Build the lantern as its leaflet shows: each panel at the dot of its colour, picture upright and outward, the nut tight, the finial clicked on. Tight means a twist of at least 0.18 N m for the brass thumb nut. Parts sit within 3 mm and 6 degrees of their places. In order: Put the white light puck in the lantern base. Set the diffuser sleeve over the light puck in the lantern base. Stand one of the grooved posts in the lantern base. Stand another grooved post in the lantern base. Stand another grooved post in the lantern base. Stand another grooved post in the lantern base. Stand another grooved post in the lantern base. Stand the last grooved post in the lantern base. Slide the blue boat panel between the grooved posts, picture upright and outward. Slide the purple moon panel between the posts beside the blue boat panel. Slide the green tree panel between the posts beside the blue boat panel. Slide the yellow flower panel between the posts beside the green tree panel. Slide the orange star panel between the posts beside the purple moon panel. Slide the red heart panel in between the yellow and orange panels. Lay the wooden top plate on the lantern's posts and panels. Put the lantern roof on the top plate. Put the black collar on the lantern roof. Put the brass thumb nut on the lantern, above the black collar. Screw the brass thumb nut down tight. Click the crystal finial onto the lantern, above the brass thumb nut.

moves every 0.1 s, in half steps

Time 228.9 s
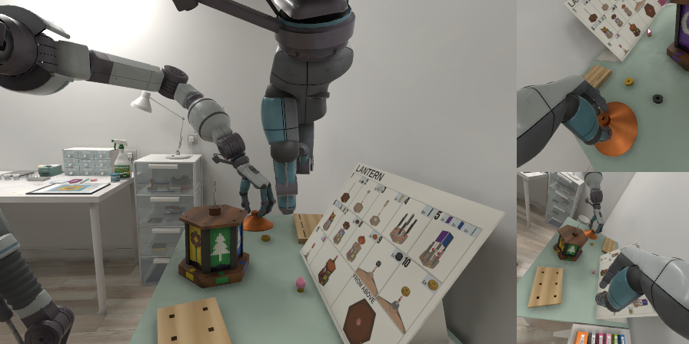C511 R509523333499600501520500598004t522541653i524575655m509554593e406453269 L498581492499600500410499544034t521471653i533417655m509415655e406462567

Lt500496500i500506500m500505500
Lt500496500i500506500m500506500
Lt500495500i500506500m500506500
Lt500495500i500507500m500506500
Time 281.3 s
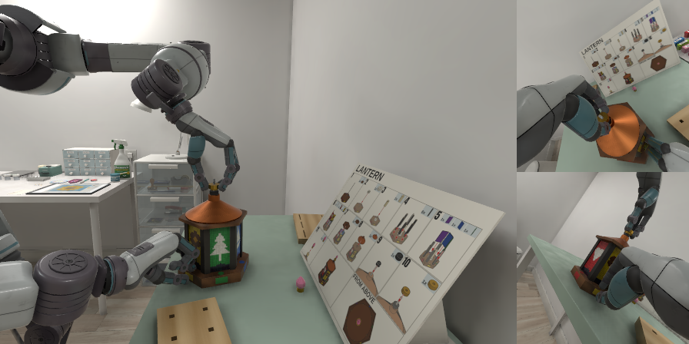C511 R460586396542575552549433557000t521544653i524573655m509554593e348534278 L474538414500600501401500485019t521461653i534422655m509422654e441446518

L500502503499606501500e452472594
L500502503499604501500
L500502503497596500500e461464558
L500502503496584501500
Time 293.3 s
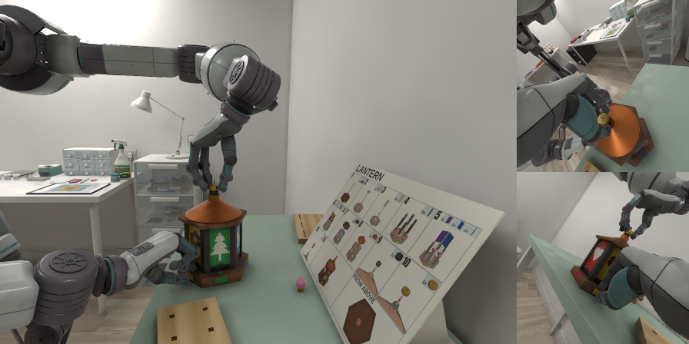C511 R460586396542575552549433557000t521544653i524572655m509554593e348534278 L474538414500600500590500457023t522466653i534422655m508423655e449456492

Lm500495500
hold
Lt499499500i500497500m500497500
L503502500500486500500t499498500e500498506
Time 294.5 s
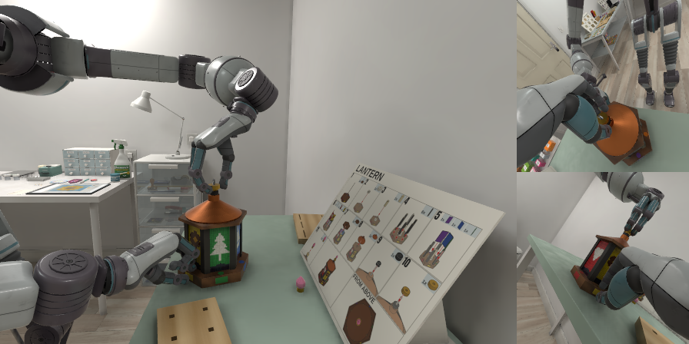C511 R460586396542575552549433557000t521544653i524573655m509554593e348534278 L475539414500600502566499575030t521468653i533417655m508417655e440457522

L500498500496404499500e458460580
L497500500496410499500e464444560
Ri500496499 L499498499496426499500
L499500499496440499500e481434521
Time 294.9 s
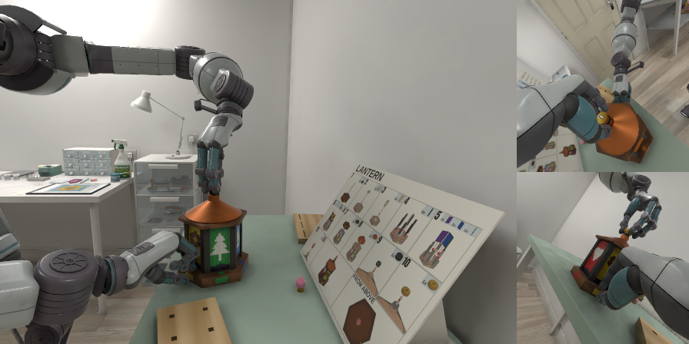C511 R460586396542575552549433557000t521544653i524572655m509554593e348534278 L474539415500600502508498600030t521468653i533417655m508417655e434446534

L499502499496448499500
L500500497497450497500e495402480
L499500499499456499500
L500498500499462499500e498410460
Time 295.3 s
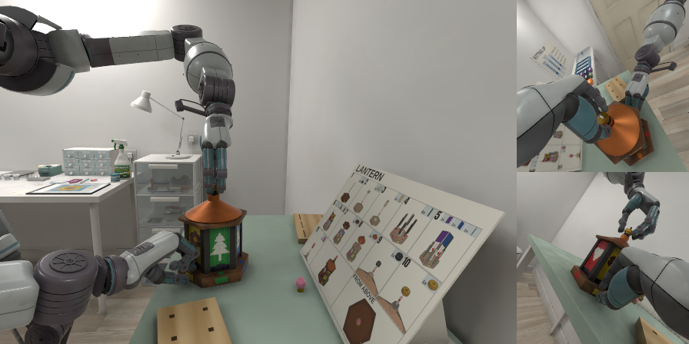C511 R460586396542575552549433557000t521544653i524572655m509554593e348534278 L474539414500600500472500596030t521468653i533417655m508417655e432428531

L499500501500464500500e497452477
L497500500500466500500e497504506
L499502501500466500500
L504500501499464499500
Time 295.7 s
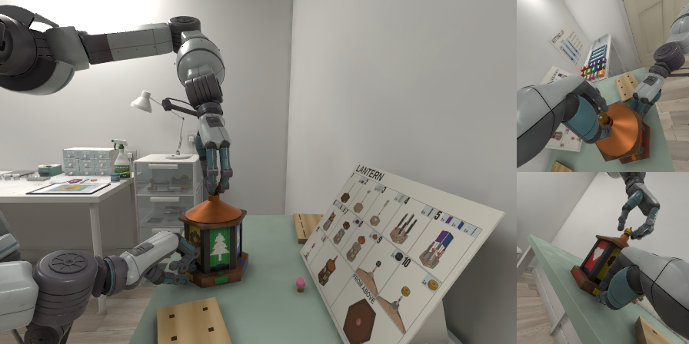C511 R460586396542575552549433557000t521544653i524573655m509554593e348534278 L474539414500600500449499586030t521468653i533417655m508417655e432425530

L501500499500454500500
L500500497500438500500
L500500497499426499500e511560500
L501500499500414497500
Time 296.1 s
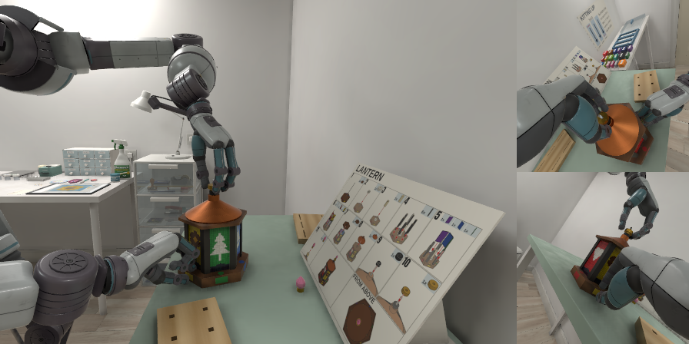C511 R460586396542575552549434557000t521544653i524572655m509554593e348534278 L474539414499600500418499558030t521468653i533417655m508417655e433438534

L500500497501402499500e537538444
L499502496501396499500e546532421
L501502496501394499500e548526406
L500502497503394500500
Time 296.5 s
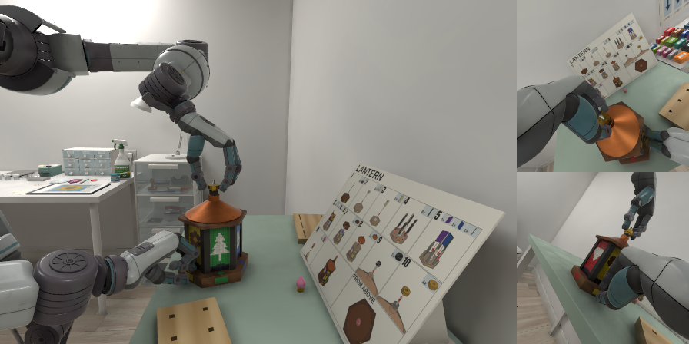C511 R460586396542575552549434557000t521544653i524572655m509554593e348534278 L474538414500600498401500488030t521468653i533417655m508417655e440445521

L499502499504400501500e540532399
L497504497504434501500t500496500i500504500m501503500
L499502499t500495500i500506500m501505500
L499502501504496501500t500495500i500506500m500505500
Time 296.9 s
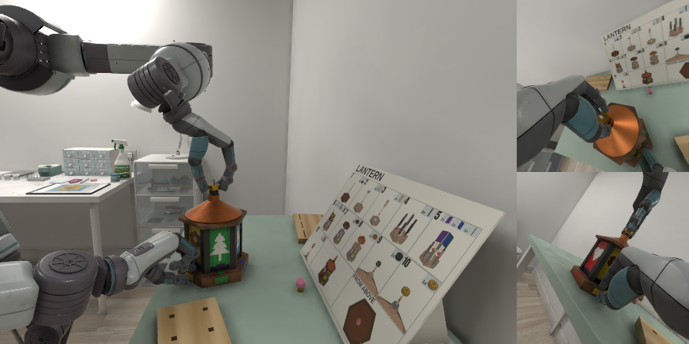C511 R460586396542575552549433557000t521544653i524573655m509554593e348534278 L474539414500600499418500443024t522465653i533420655m509420655e445451508

Lt500495500m500505500
Lt500501500i500501500m500506500
Lt500496499i500504499m500502499
Lt500490497i499508498m499503498
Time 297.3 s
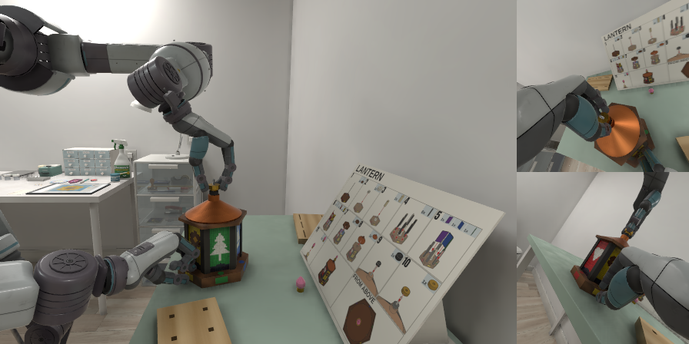C511 R460586396542575552549433557000t521544653i524573655m509554593e348534278 L474539414500600500418500443021t522464654i534422655m509423655e445450508

Lt501483496i499510497m499506497
L500502500500518500500t501485496
L500502500500558500500t501484496i498510497m500507497e481476549
Ri501496498 L500502503500592500500
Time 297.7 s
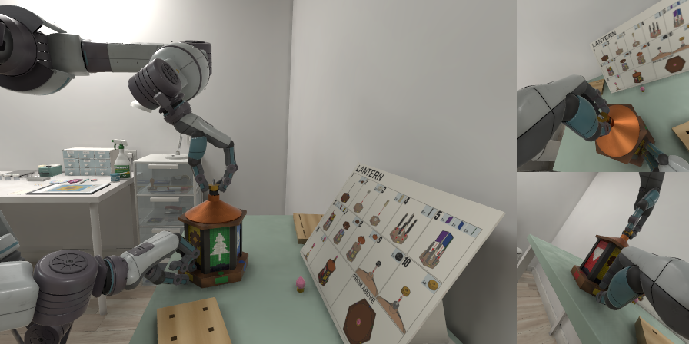C511 R460586396542575552549433557000t521544653i524572655m509554593e348534278 L474539414500600501406500467019t521462653i534423655m509423654e444448512

L500500503500604500500e458468594
L499502501499606501500t502484495
L499502501499606501500e454472587
L500500503499600501500
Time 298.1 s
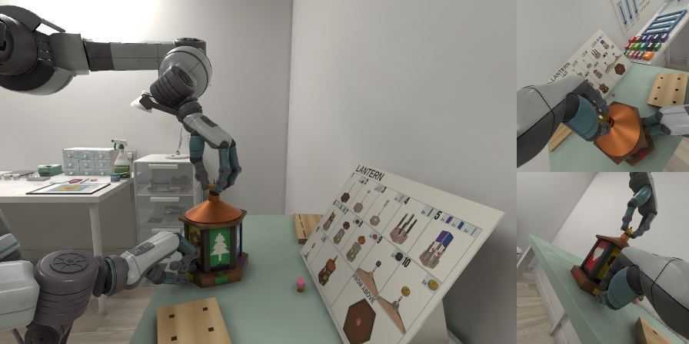C511 R461586396542575552549434557000t521544653i524573654m509554593e348534278 L474539414500600502409499541019t521462653i534422655m509423654e436442529

Ri500496499 L499502501497590500500e469458542
L499502501497580503500
L499500501497566503500
Ri500496500 L500502500497550503500
